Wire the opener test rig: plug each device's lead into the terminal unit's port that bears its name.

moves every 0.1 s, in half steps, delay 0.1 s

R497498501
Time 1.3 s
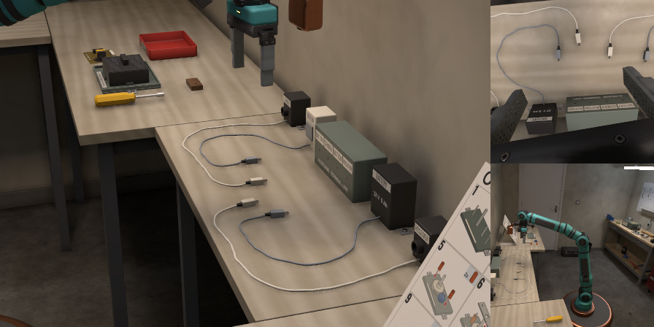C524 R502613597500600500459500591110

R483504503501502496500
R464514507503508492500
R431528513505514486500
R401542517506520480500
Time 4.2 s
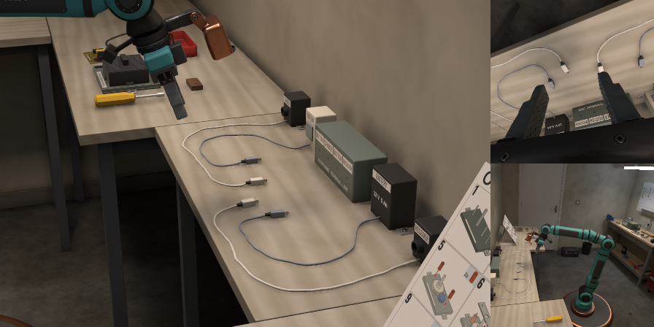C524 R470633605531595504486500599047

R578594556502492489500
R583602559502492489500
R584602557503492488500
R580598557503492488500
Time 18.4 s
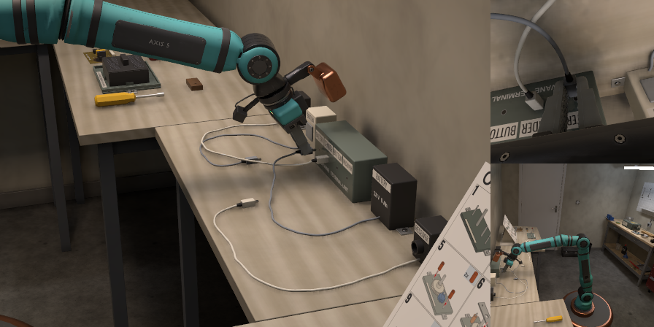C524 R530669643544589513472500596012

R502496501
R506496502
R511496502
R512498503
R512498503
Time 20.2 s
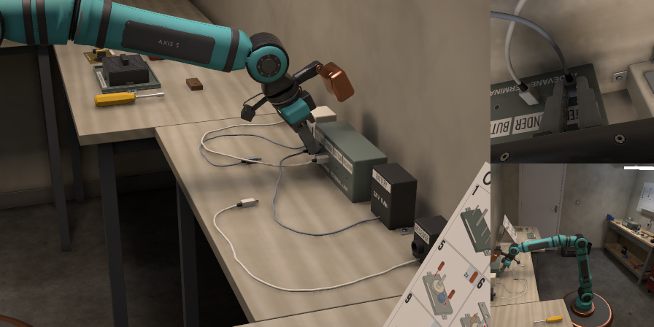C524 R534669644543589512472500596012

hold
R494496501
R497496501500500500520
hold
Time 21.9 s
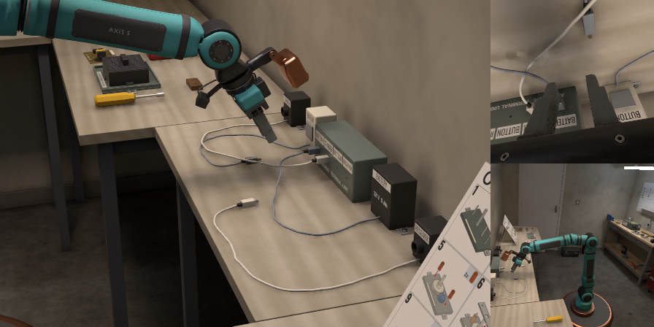C524 R509663647543589513472500596032

R435516517499500502500
R453510512
R471504507
hold
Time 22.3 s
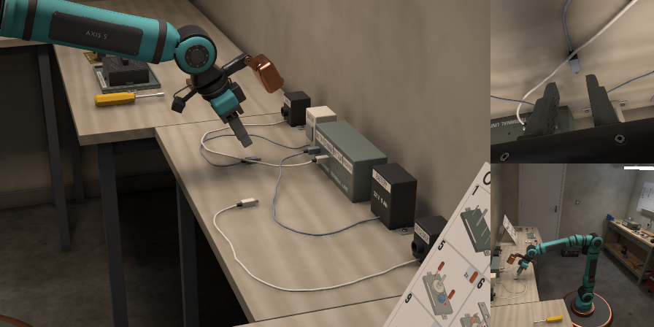C524 R498666650543590512472500596032

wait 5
R498498499
hold
hold
R517502504
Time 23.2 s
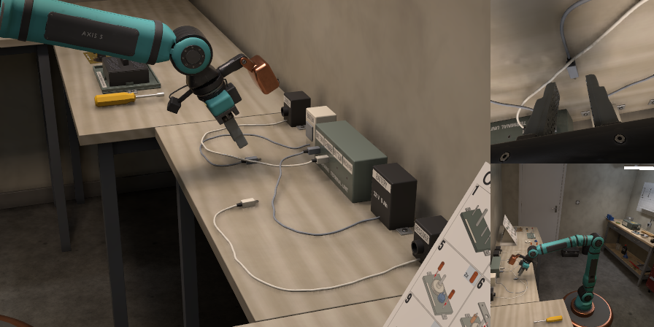C524 R496666650542590512472500596032

R534508511
R549518517
R554528517
R540540513
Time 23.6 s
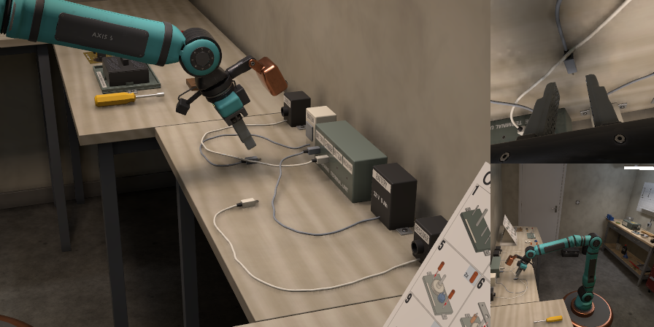C524 R501668652542590512472500596032

R522548507
R500544500
R482532495
R474518492
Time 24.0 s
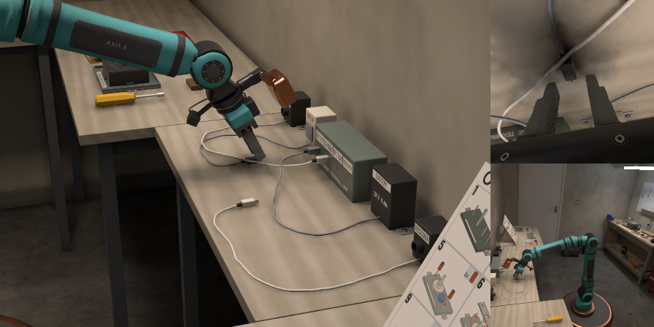C524 R505676653542590512472500596032

R474508492
R482502495
R489500498
hold
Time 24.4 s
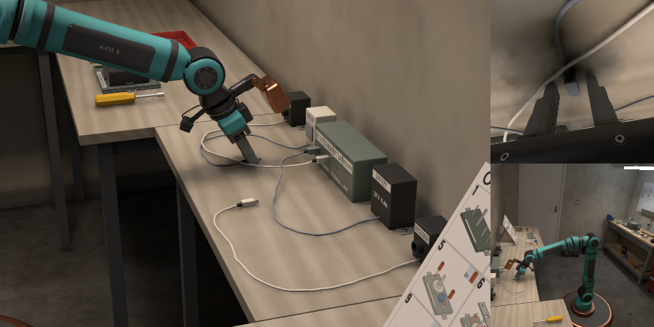C524 R502678652542590512472500596032

hold
R497496501500502500468
hold
hold
R498498499
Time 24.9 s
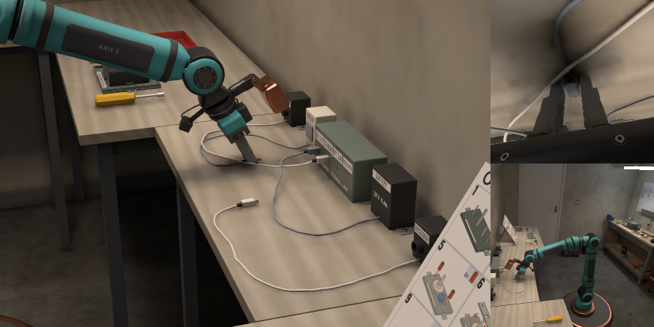C524 R501678652542590512472500596013

hold
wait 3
R515486503
R534472506
R554448498
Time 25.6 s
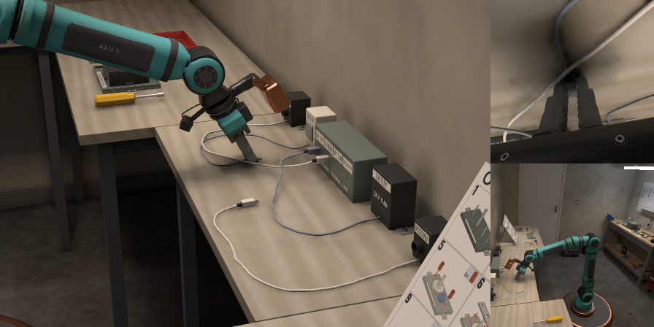C524 R502677652543590512473500596012

R563430485
R568424457
R566432431
R563458407
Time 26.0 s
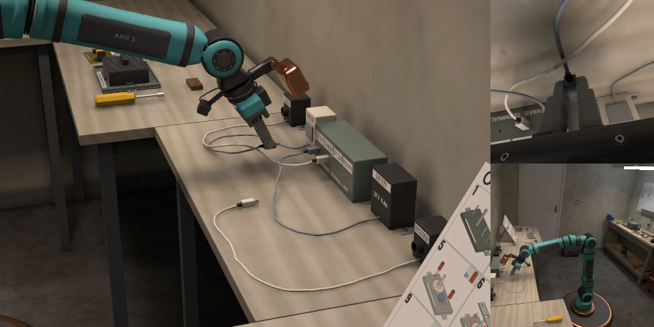C524 R512667649542590512473500596012

R560478394
R559492388
R558498390
R558506401
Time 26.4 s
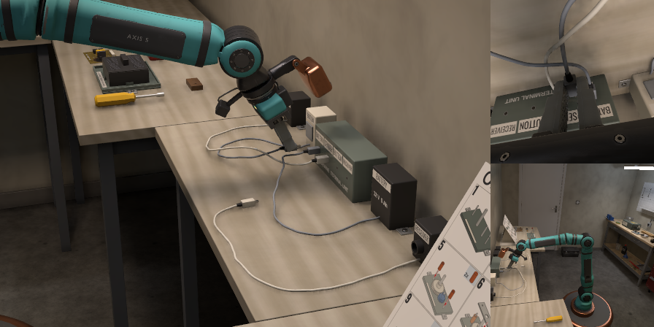C524 R523663632542590513472500596012

R557510416
R555518441
R552522466
R541522487
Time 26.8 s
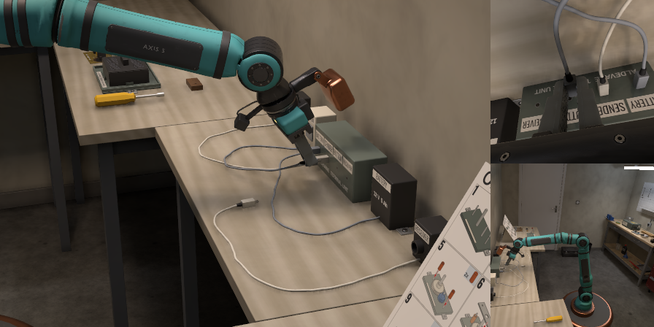C524 R532665619542590512472500596012

R530518499
R518510502
hold
hold
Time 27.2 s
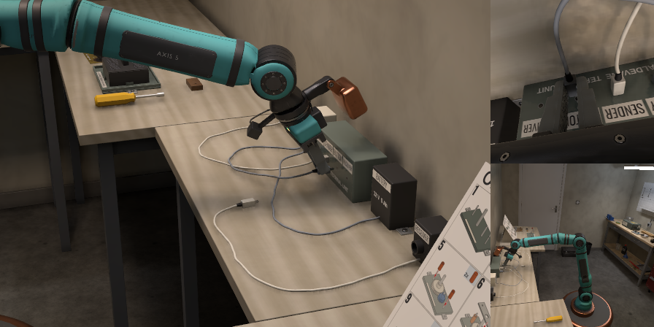C524 R537669618542590512473500596012

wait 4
R496496502
hold
hold
hold
R501496503
R507496505
R510496507
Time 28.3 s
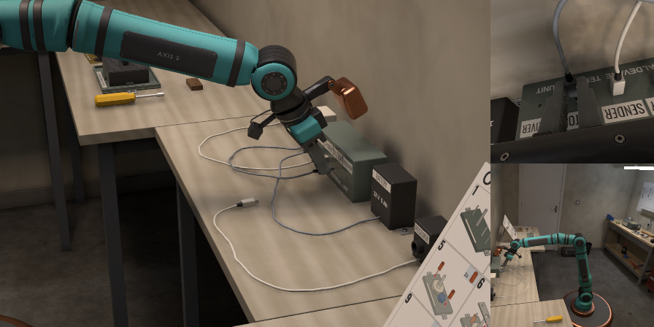C524 R537669618542590512473500596012

R511498505
R511498505
R511496505
R513496506
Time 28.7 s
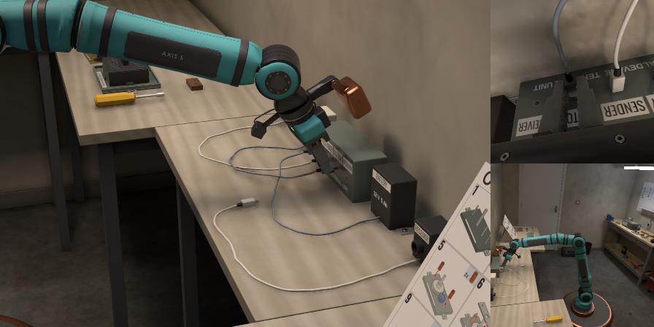C524 R539669619542590512473500596012

R514498507
R517498507
R519498508
R517498507
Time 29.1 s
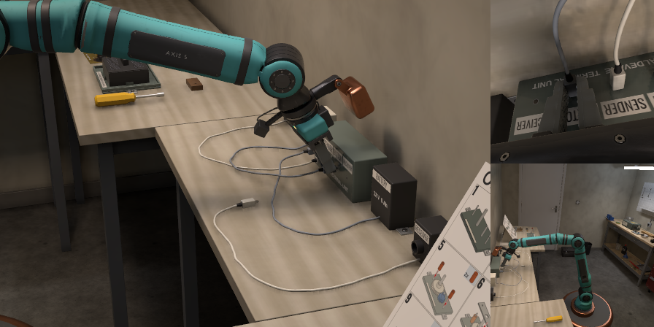C524 R540669619541591512473500596012

hold
R507498505
R503498502
R497498501
R494498501
